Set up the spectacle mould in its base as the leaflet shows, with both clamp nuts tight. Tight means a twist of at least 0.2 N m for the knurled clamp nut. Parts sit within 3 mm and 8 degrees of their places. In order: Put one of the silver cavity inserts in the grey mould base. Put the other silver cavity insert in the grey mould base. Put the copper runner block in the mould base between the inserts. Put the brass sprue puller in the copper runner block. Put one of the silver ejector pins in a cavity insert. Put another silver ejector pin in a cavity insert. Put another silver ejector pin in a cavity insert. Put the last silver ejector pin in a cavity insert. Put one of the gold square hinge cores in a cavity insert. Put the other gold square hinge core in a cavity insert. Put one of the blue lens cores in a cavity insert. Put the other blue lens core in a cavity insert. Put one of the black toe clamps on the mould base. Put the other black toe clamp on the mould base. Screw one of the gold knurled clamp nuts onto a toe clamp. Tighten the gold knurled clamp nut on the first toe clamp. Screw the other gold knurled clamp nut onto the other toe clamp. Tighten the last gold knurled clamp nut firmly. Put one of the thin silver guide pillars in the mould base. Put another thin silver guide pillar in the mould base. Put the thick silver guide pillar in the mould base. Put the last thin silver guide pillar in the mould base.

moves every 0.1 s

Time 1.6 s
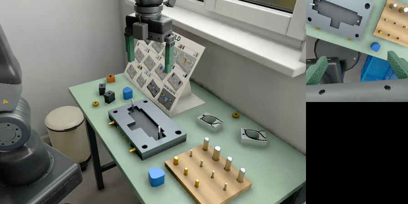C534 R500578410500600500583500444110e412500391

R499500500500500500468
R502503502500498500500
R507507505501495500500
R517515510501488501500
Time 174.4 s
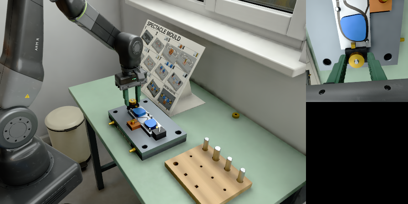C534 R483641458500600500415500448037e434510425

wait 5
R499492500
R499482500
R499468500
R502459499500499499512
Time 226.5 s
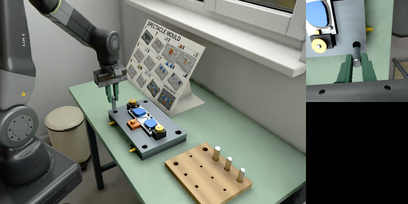C534 R465636455501600500415500448015e422505417

hold
R501501497
R502502495
R503503495
R502503496
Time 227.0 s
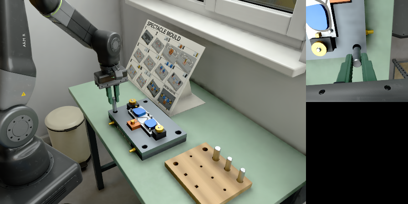C534 R466637454500600500415500448015e423505417

R501505498
R500507499
R499509500
R499510500
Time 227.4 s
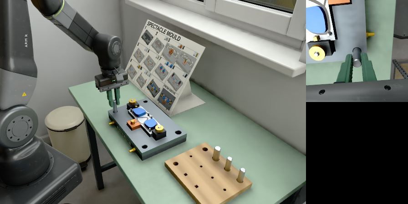C534 R466639453500600500415500448015e424506419

R500506500
hold
hold
R500500499500501500514
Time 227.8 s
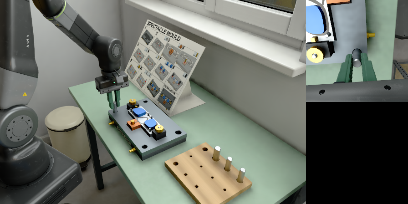C534 R466641454500600500415500448015e425506421

R500500499500501500508
hold
hold
R499500500
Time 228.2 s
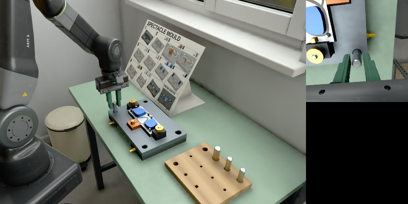C534 R466641453500600500414500448023e425506421

hold
hold
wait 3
R500492499
R500484499
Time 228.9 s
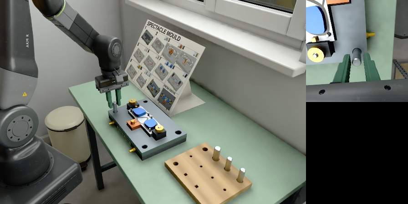C534 R466639453500600500414500448023e425506420

R500474499
R503469497500500500507
R517474487
R533485475
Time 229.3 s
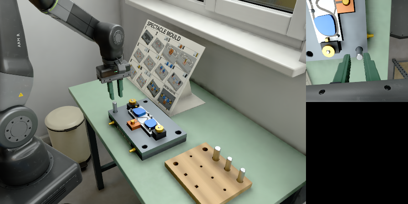C534 R471629450500600500414500448023e420503411

R543493469
R545497467
R545499466
R545499466
